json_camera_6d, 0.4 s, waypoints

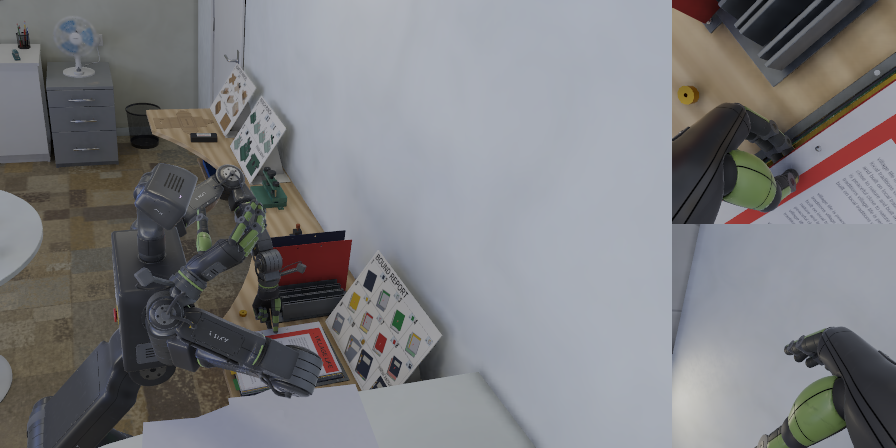R -206 -28 1220, 10 -89 44, 93 -7 -36, 96, tips 15 -12 123, 21 106 124, 4 106 125, -13 107 122, -28 104 102. L -187 323 1954, 15 97 -20, 31 -23 -92, 7, tips 15 -40 122, 23 -63 126, 7 -61 126, -10 -43 55, -22 -42 51. Base. Camera 2117, 10 -86 -50
{"right": {"position": [-0.206, -0.028, 1.220], "rotation": [-0.350, -0.443, -0.826, 0.932, -0.074, -0.355], "gripper": 0.096, "thumb": [0.015, -0.012, 0.123], "index": [0.021, 0.106, 0.124], "middle": [0.004, 0.106, 0.125], "ring": [-0.013, 0.107, 0.122], "little": [-0.028, 0.104, 0.102]}, "left": {"position": [-0.187, 0.323, 1.954], "rotation": [0.939, -0.077, 0.336, 0.310, -0.235, -0.921], "gripper": 0.007, "thumb": [0.015, -0.040, 0.122], "index": [0.023, -0.063, 0.126], "middle": [0.007, -0.061, 0.126], "ring": [-0.010, -0.043, 0.055], "little": [-0.022, -0.042, 0.051]}, "base": [0.000, 0.000, 0.000]}

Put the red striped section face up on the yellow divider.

{"right": {"position": [-0.207, -0.027, 1.220], "rotation": [-0.350, -0.443, -0.825, 0.932, -0.075, -0.356], "gripper": 0.096, "thumb": [0.015, -0.012, 0.123], "index": [0.021, 0.106, 0.124], "middle": [0.004, 0.106, 0.125], "ring": [-0.013, 0.107, 0.122], "little": [-0.028, 0.104, 0.102]}, "left": {"position": [-0.197, 0.316, 1.958], "rotation": [0.939, -0.077, 0.336, 0.321, -0.161, -0.933], "gripper": 0.007, "thumb": [0.015, -0.039, 0.122], "index": [0.023, -0.062, 0.126], "middle": [0.007, -0.061, 0.126], "ring": [-0.011, -0.043, 0.055], "little": [-0.022, -0.042, 0.050]}, "base": [0.000, 0.000, 0.000]}
